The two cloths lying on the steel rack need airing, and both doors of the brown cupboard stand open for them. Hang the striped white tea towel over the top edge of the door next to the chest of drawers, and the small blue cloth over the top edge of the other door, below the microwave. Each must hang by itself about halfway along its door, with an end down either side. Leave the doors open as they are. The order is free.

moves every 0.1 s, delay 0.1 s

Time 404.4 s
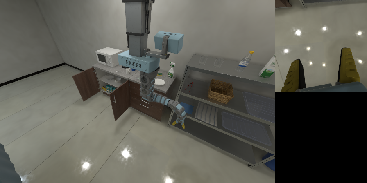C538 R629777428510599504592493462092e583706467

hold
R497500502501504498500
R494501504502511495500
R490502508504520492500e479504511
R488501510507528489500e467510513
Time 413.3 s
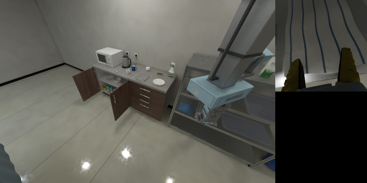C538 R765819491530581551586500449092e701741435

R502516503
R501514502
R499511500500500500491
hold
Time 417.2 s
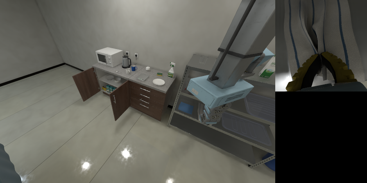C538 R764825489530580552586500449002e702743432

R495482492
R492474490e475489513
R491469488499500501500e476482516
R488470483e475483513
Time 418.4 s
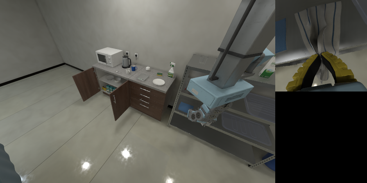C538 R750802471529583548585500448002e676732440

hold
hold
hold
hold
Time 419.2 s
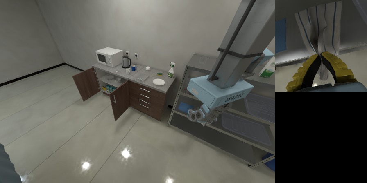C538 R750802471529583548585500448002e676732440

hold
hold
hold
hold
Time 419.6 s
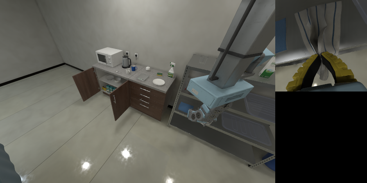C538 R750802471529583548585500448002e676732440

hold
hold
hold
hold
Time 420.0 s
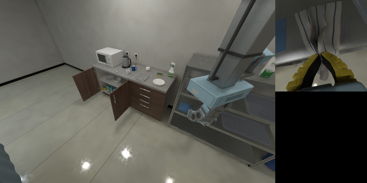C538 R750802471529583548585500448002e676732440

hold
hold
hold
hold
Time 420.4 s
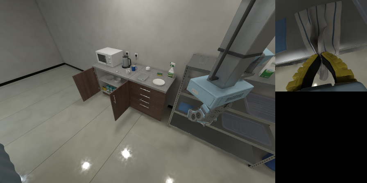C538 R750802471529583548585500448002e676732440

hold
hold
hold
hold
hold
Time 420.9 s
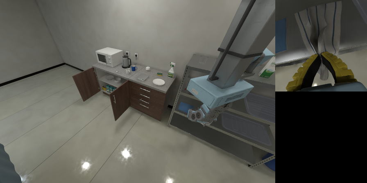C538 R750802471529583548585500448002e676732440

hold
hold
hold
hold
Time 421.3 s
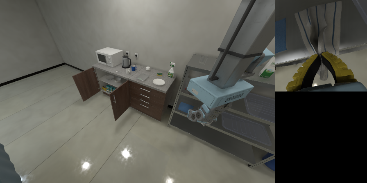C538 R750802471529583548585500448002e676732440

hold
hold
hold
hold
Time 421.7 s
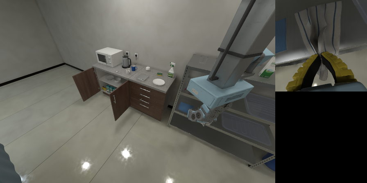C538 R750802471529583548585500448002e676732440

hold
hold
R489496487500501500500
R477492474499502500500
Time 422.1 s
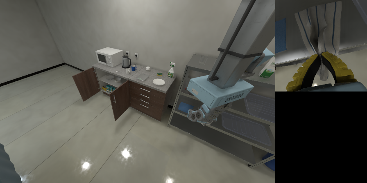C538 R750802470529583548585500448002e676732440

R468492466499502501500
R467492464499502501500
R464492464498501501500e466496486
R459492467497499501500
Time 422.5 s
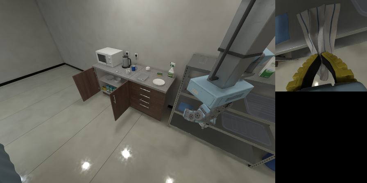C538 R734797453530583546583500445002e660729435

R454495478498493501500
R450497490498488501500
R450500500498484501500
R450502508499482501500e468502478
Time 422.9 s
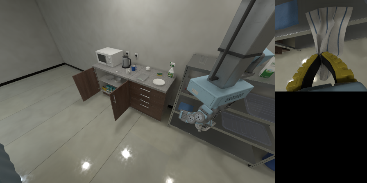C538 R712795447522585548591500459002e643727427

R452501512499481501500
R452501512499480501500
R454500515500481500500e476504472
R455499517500481500500e480508466
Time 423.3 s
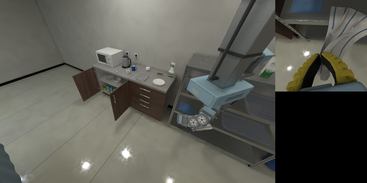C538 R691795453507586551599500486002e631728415

R456498517500481500500e486506469
R458497518501481500500
R457497519501481501500
R456497519501482501500
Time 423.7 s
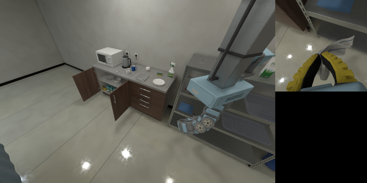C538 R672794461492586550599500516002e626729404

R455495521501482500500
R454492522501482500500
R453489523502483501500
R453488523502485501500
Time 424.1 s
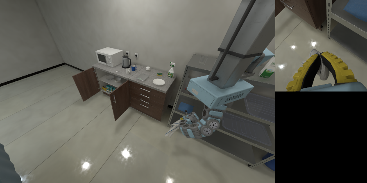C538 R651791470479586547591500541001e624728400

R454486523501487501500e497499504
R455483525502488502500
R456482525502488502500
R455482524502488502500
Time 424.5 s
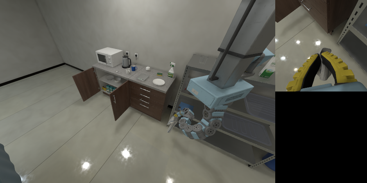C538 R631784481469585543581500558001e621726404

R455482524502488501500
R455482523501489501500
R456480524501490502500
R457478524502490502500
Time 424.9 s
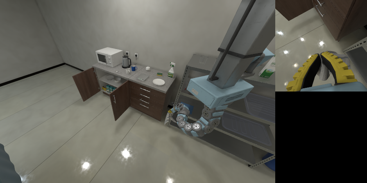C538 R611776491461584539570500571001e616723412

R459475522502491502500e488491521
R459472520501493502500e487489520
R460470520501494502500
R461469519501495503500
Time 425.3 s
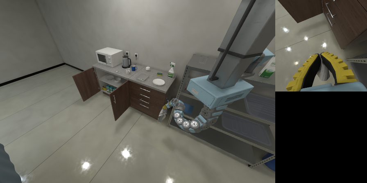C538 R592764500456582535562500579001e609718421

R462469519501496502500
R462468519502495502500
R461468519502495502500
R462468519501495502500
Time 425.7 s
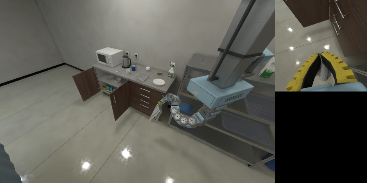C538 R576752507452581533556500583001e603712428

R462467520501495502500
R463467520501496502500
R464466519501496503500e493485527
R465464519502496503500e495488528
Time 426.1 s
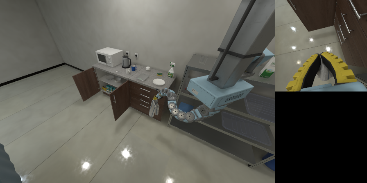C538 R556736515447580530549500587001e596701442

R468463520502497502500
R469461519501497502500
R471458520501498503500
R473457520501499503500
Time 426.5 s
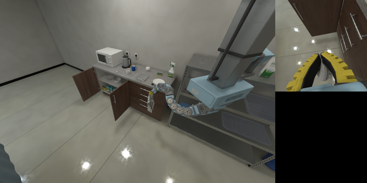C538 R542719523445578529546499589001e593690454

R473458520501499503500e502474535
R473457521501498503500e504475539
R475458520
R476460519501499502500e503468535
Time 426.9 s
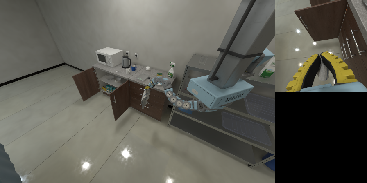C538 R530703531443577528544500590001e593681466

R477460518501499503500e500470534
R478456518501499503500e497467532
R482451516501499502500e497459527
R486450512501499502500e499456521
